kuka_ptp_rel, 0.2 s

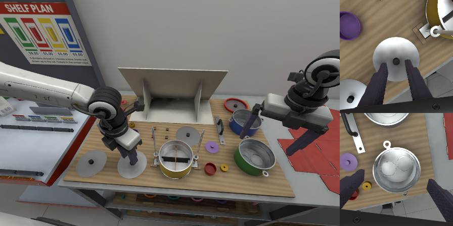R joints 118 43 -125 102 -72 72 -116, 465 -232 142, 0 0 -100, -24 -97 0, 128. L joints 108 51 -124 127 -93 67 51, 353 212 64, 0 0 -100, -37 -93 0, 36. Torso joints 359. Base. Head 13 45. Camera 149 18 531, 69 15 -71, 22 -98 0

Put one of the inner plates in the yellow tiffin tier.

L: PTP_REL {A1 -0.81, A2 -1.02, A3 -1.92, A4 -0.67, A5 -1.64, A6 -2.11, A7 0.66}
